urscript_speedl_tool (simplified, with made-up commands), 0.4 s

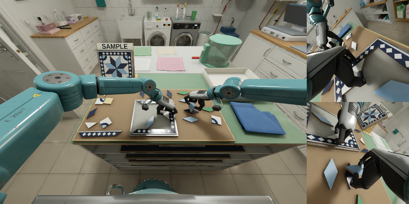R 221 459 367, 0 100 0, -71 0 71, 17, tips 16 25 106, 17 70 108, 6 45 63. L 72 483 326, -1 100 -2, -100 -1 3, 17, tips 16 -24 107, 17 -68 108, 6 -45 63. Base. Head 0 49. Camera 510, 0 75 66, 100 0 0

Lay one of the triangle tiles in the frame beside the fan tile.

right: speedl(in_tool([0.000, 0.000, 0.000, 0.00, 0.00, 0.00]), a=5)
right: rq_move(251)
right: set_thumb([0.000, 0.000, 0.000])
right: set_index([0.000, 0.000, 0.000])
right: set_middle([0.000, 0.000, 0.000])
left: speedl(in_tool([0.000, 0.000, 0.000, 0.00, 0.00, 0.00]), a=5)
left: rq_move(200)
left: set_thumb([0.001, 0.029, 0.010])
left: set_index([-0.004, -0.032, 0.011])
left: set_middle([0.000, 0.000, 0.000])
set_base([0.000, 0.000, 0.000])
set_head([0.00, 0.00])
